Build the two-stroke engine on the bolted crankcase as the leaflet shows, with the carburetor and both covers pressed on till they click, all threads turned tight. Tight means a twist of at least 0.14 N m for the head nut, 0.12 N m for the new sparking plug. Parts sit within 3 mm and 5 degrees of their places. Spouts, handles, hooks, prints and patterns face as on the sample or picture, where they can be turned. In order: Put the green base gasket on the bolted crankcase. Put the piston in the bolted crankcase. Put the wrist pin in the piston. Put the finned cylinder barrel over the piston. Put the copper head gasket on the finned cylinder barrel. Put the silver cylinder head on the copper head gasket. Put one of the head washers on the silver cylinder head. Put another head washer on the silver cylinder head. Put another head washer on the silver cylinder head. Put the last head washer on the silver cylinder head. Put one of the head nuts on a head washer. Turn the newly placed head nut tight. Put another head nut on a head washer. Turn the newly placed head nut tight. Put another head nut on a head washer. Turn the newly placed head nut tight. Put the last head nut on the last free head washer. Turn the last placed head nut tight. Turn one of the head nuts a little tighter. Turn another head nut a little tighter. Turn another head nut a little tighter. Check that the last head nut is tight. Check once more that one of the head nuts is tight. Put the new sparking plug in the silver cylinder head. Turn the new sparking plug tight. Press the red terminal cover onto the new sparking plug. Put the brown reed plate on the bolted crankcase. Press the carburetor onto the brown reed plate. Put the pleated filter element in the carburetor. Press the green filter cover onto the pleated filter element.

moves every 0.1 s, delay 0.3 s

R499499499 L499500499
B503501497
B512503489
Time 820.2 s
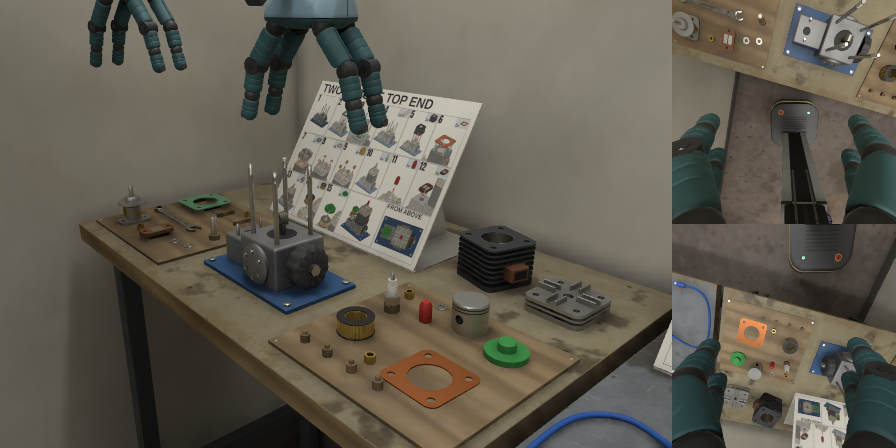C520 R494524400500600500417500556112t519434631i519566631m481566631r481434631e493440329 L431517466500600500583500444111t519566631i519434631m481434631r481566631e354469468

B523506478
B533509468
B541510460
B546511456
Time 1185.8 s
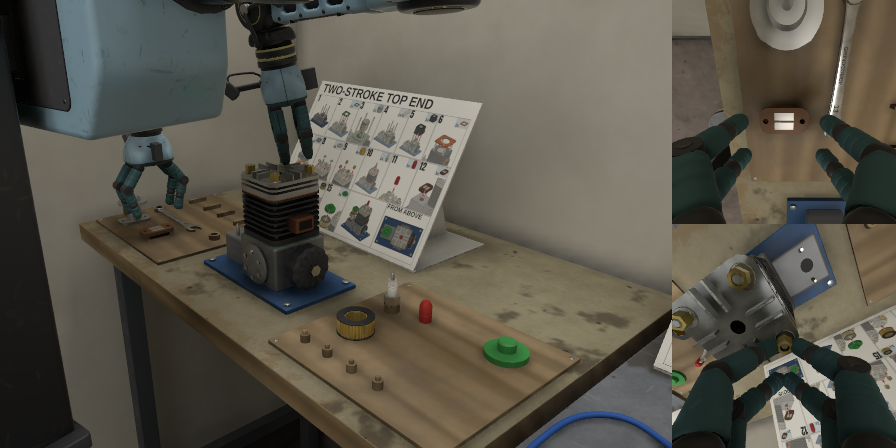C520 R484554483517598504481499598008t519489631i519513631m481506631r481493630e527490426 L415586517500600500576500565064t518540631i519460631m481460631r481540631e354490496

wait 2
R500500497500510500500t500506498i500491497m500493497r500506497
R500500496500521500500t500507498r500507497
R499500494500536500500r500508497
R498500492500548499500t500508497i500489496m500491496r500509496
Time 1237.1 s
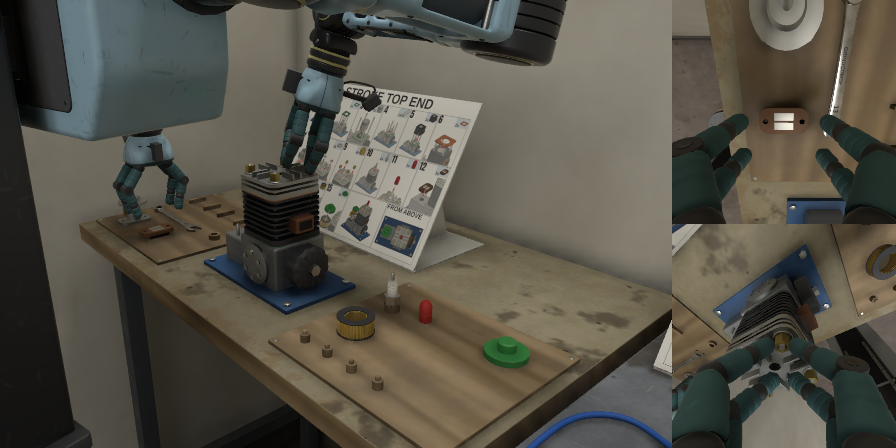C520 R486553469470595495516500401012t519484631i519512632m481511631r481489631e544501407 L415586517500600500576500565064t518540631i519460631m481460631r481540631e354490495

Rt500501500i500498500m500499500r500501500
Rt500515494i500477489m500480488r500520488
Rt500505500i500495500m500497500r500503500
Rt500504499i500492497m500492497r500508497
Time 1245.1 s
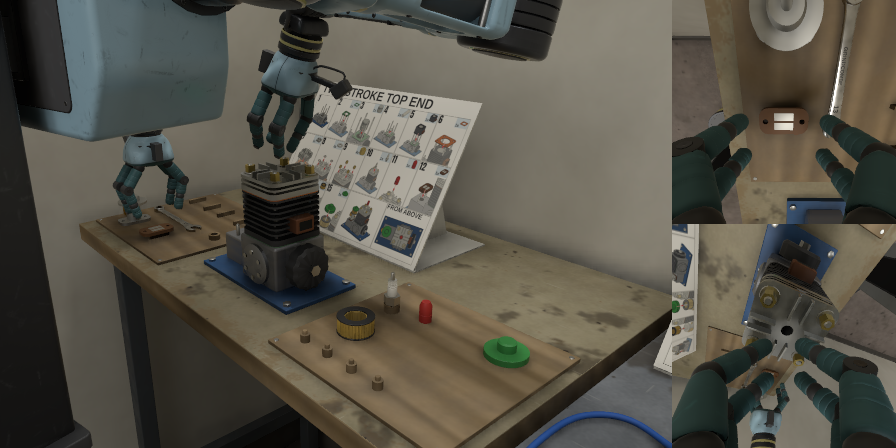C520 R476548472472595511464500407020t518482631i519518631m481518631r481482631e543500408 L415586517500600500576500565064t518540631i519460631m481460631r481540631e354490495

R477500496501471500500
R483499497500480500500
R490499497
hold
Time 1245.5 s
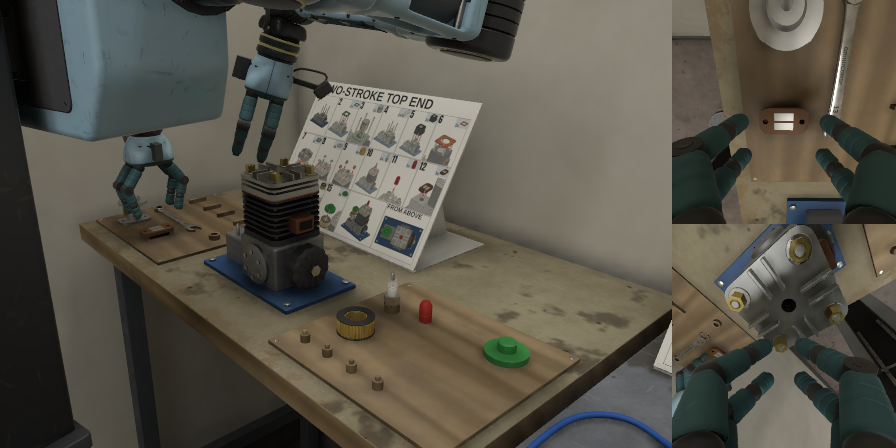C520 R467549471470595496514500401020t518482631i519518631m481518631r481482631e537501416 L415587517500600500576500565064t518540631i519460631m481460631r481540631e354490495

hold
hold
R500502499501501501500
R499505499501502501500
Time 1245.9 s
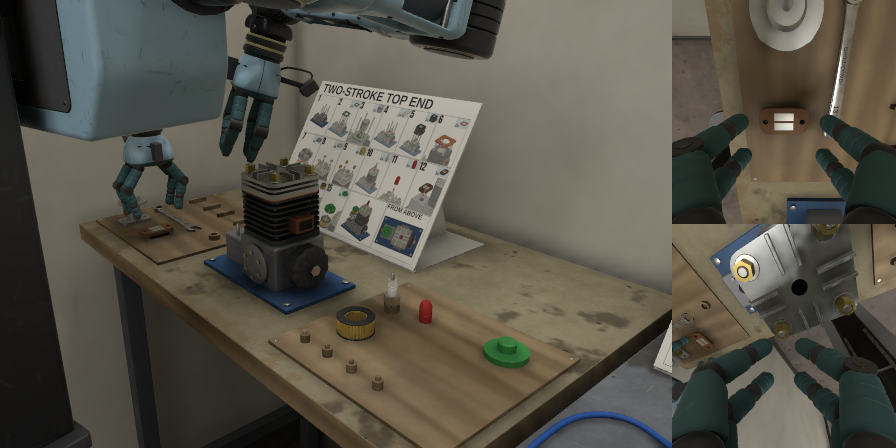C520 R464549470471595492526500404020t518482631i519518631m481518631r481482631e533501420 L415586517500600500576500565064t518540631i519460631m481460631r481540631e354490495

R500508499
R500510499500502500500
R500510499
R500508499
hold
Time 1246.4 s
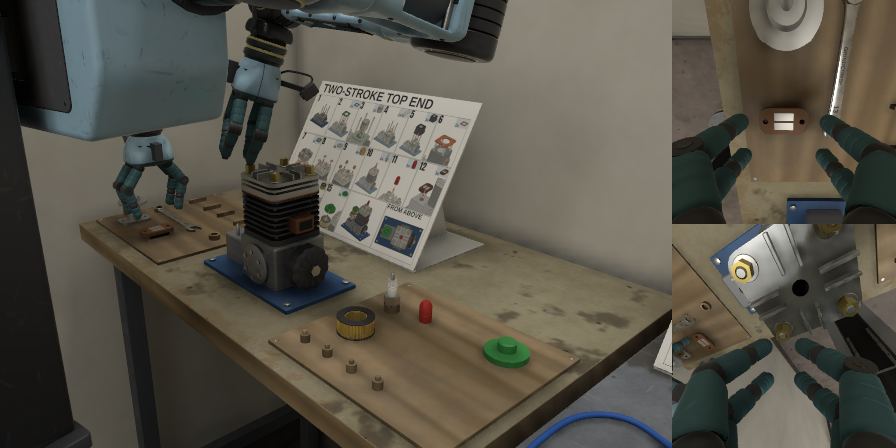C520 R463550471470595493525501403020t518482631i519518631m481518631r481482631e533502419 L415586517500600500576500565064t518540631i519460631m481460631r481540631e354490495

hold
hold
R500500498
hold
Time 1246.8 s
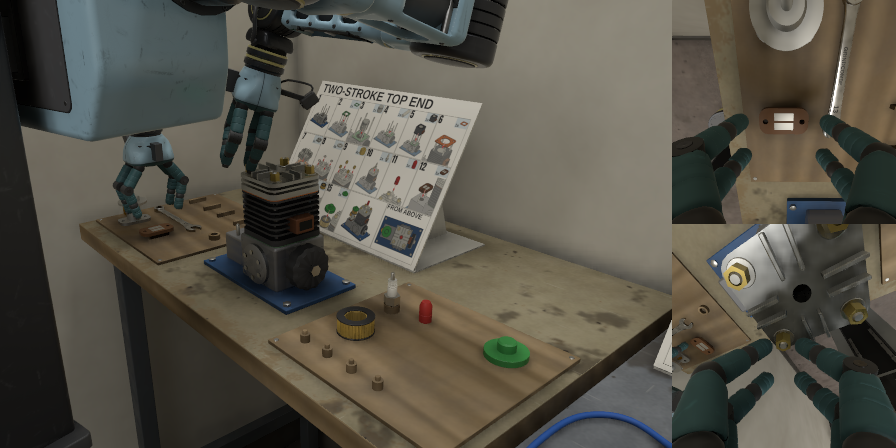C520 R463553471470595493524500403020t518482631i519518631m481518631r481482631e533503419 L415587517500600500576500565064t518540631i519460631m481460631r481540631e354490495

hold
Rt500505500i500495500m500495500r500505500
hold
Rt500505500i500495500m500495500r500505500
Ri500495500m500495500r500505500
Rt500499500i500495500m500495500r500505500
Rt500499500i500500499m500495500r500505500
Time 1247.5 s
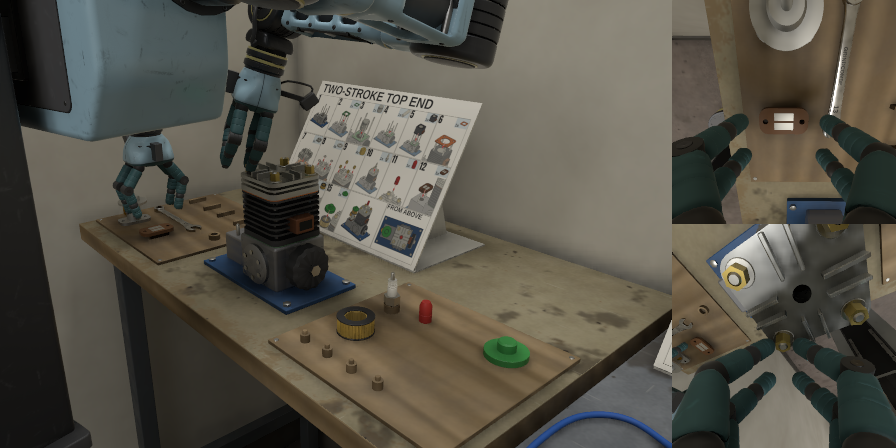C520 R463553471470595493524500403013t518485631i519515631m481515631r481485631e533503419 L415587517500600500576500565064t518540631i519460631m481460631r481540631e354490495

Ri500500499m500495500r500505500
Rm500495500r500505500
Rt500508497i500487495m500490495r500510495
Rt500522489i500467481m500471480r500529480
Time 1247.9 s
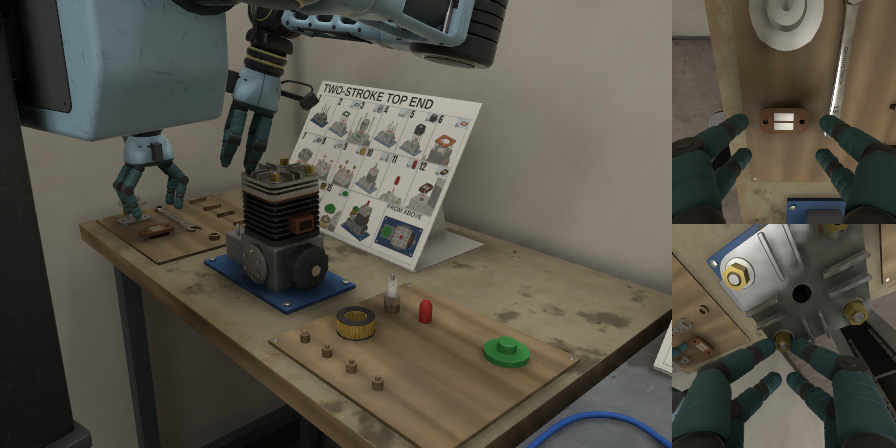C520 R463553471470595493524500403011t518485631i519513632m481509631r481491631e533503419 L415586517500600500576500565064t518540631i519460631m481460631r481540631e354490495

Rt500532479i500455462m500459461r500541461
Rt500534476i500453456m500457456r500542456
R500499499500501500500
R501499499500502500500r500542457
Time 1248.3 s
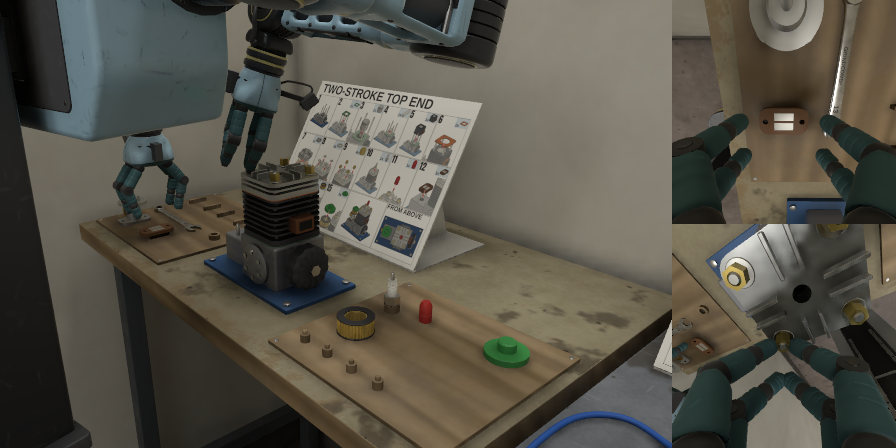C520 R463554471470595493524500403007t518488630i519511631m481505630r481495630e533503419 L415587517500600500576500565064t518540631i519460631m481460631r481540631e354490495

R501499499500504500500
R500499499501506500500
R500499499501508500500
R500499499501510500500
R501499500500514500500
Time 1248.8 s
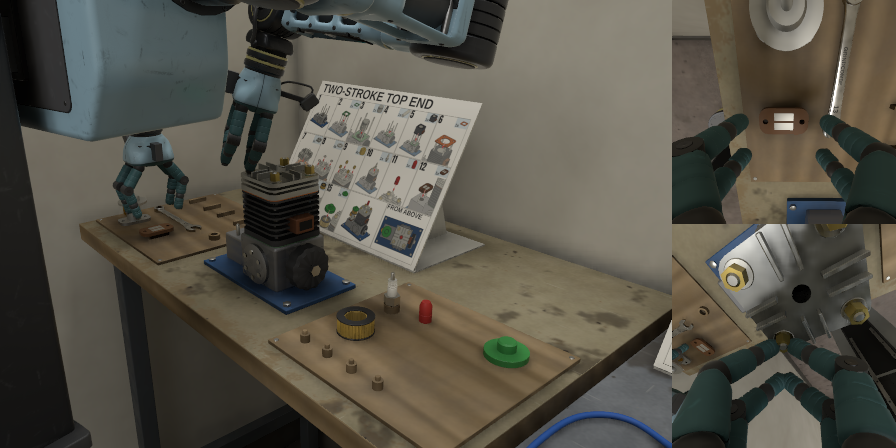C520 R463554471470595493522500402006t518489630i519510631m481504630r481496630e533503419 L415586517500600500576500565064t518540631i519460631m481460631r481540631e354490495

R501499501500520500500
R501499501500525500500
R501499502500529500500
R501499502500532500500
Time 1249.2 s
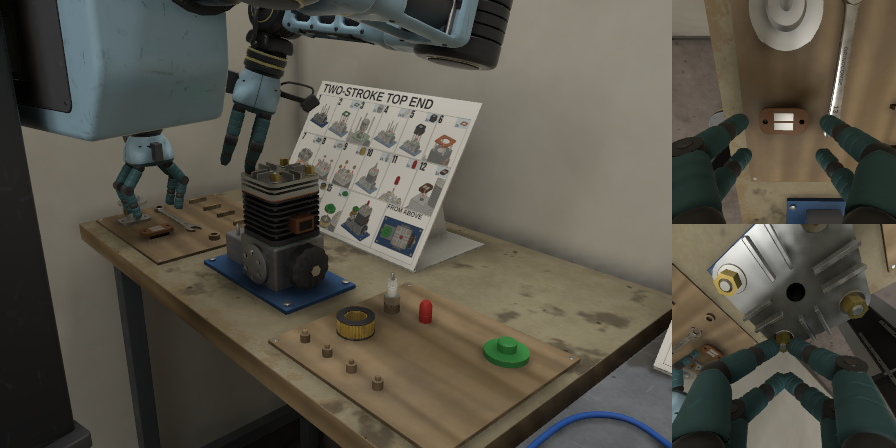C520 R463554471469595497510500401006t518489630i519510630m481504630r481496630e534503418 L415587517500600500576500565064t518540631i519460631m481460631r481540631e354490495

R502498502500533500500
R502499502500532500500
R502499501500530500500
R502499501501526500500
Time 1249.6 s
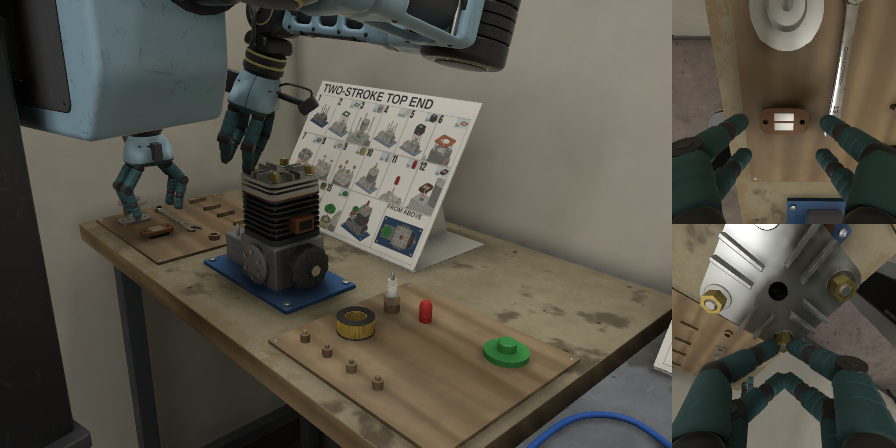C520 R463554473470595507478500402006t518489630i519510631m481504630r481496630e536504416 L415586517500600500576500565064t518540631i519460631m481460631r481540631e354490495

R502498500501521500500
R502498499500515500500t501532478i500454455
hold
hold
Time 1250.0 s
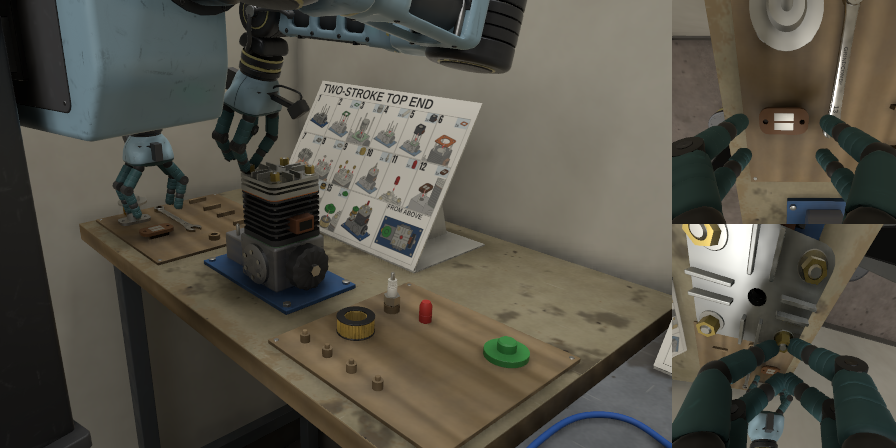C520 R464554474474595517445500416006t518489630i519510631m481504630r481496630e537504415 L415586517500600500576500565064t518540631i519460631m481460631r481540631e354490495

hold
hold
R501499499500504499500
R501499499500508499500
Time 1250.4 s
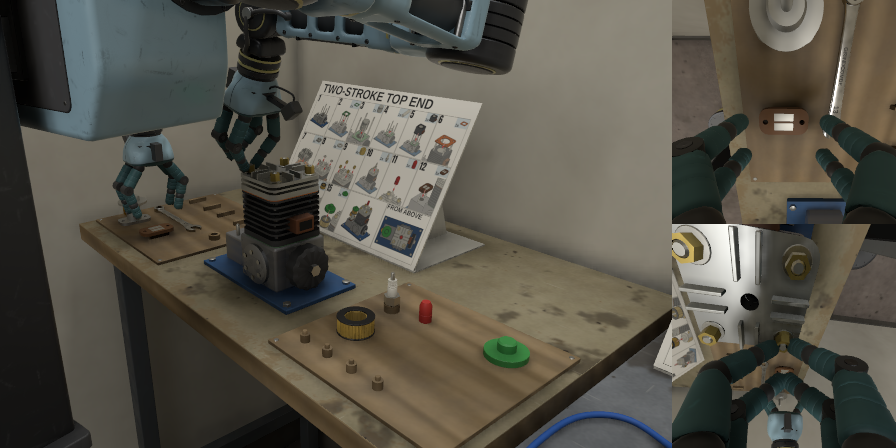C520 R464554474476595520435500424006t518488630i519510630m481504630r481496630e537504415 L415587517500600500576500565064t518540631i519460631m481460631r481540631e354490495

R502498499500513499500
R502498499501516500500
R502498499501516500500
R502499499500513500500
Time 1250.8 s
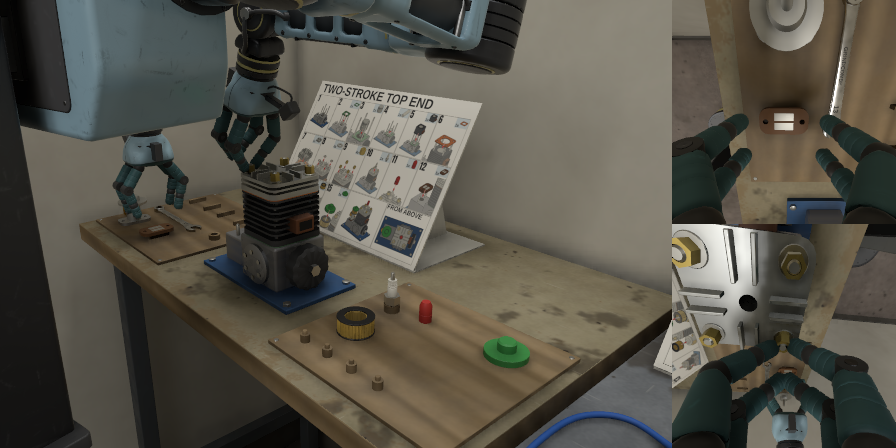C520 R464554475478595521431500428006t518488630i519510630m481504630r481496630e537504415 L415586517500600500576500565064t518540631i519460631m481460631r481540631e354490495

R502499499500509500500
hold
hold
hold
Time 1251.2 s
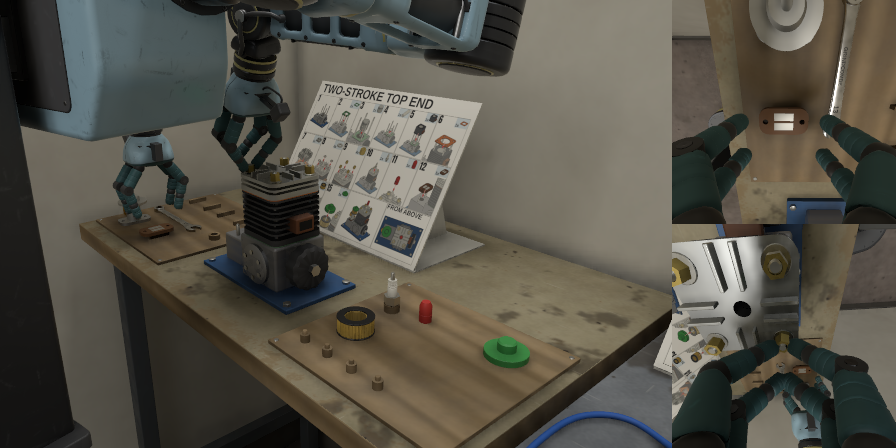C520 R465554475481595525420500440006t517488630i519510630m481504630r481496630e536505415 L415587517500600500576500565064t518540631i519460631m481460631r481540631e354490495

hold
R501498498500503500500
R501498499500507499500
R502499499500512499500
R502499499500515500500t502532478i499454454
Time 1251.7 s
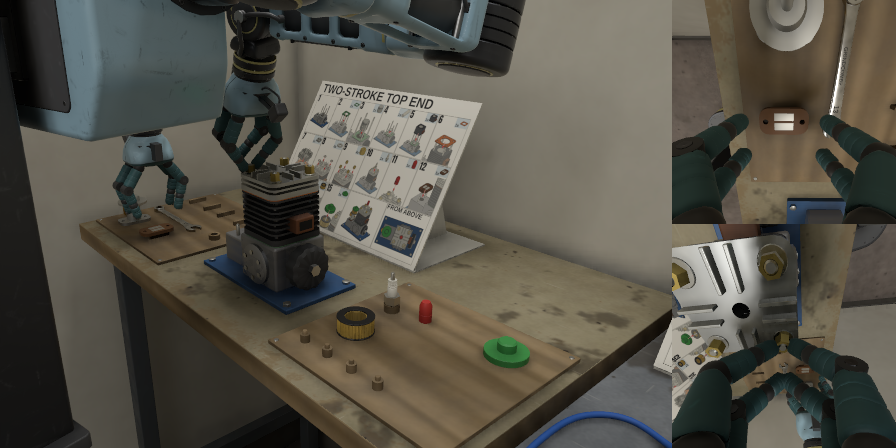C520 R465554475482595525418500442006t517488630i519510630m481504630r481496630e536505415 L415587517500600500576500565064t518540631i519460631m481460631r481540631e354490495

R502499499500515500500
R502498499500512500500i499454454
Ri499454454
R501498498501504500500i499454454
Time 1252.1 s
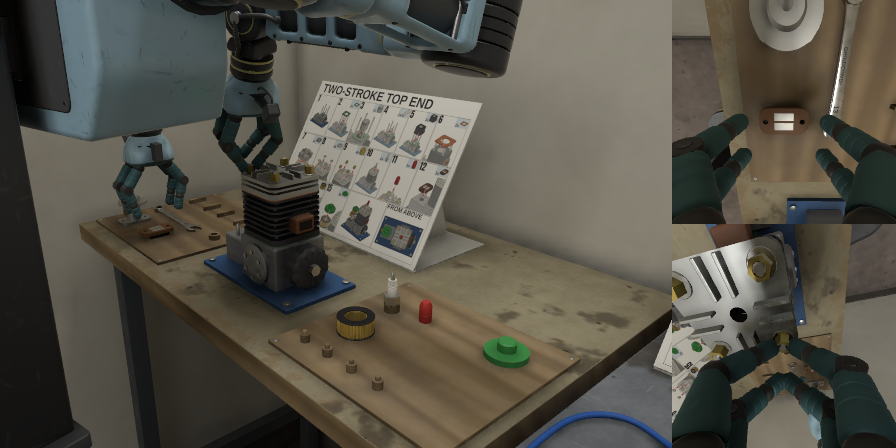C520 R465554475486595527412500453006t518488630i519510630m481504630r481496630e536505416 L415586517500600500576500565064t518540631i519460631m481460631r481540631e354490495

Ri499454454
Ri499454454
R501499498i499454454
Ri499454454
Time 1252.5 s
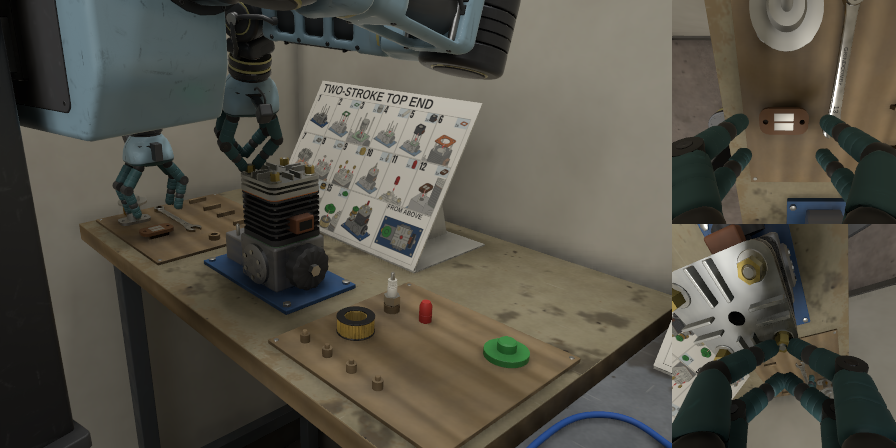C520 R466554476488595529408500460006t518488630i519510630m481504630r481496630e535505416 L415587517500600500576500565064t518540631i519460631m481460631r481540631e354490495

Rt501518491i499471482m500474482r500526482
Rt500500501i500501500m500499500r500499500
Rt500498500i500502500m500502500r500498500
Rt500496500i500504500m500504500r500496500
Rt500496499m500504499
Ri500502500
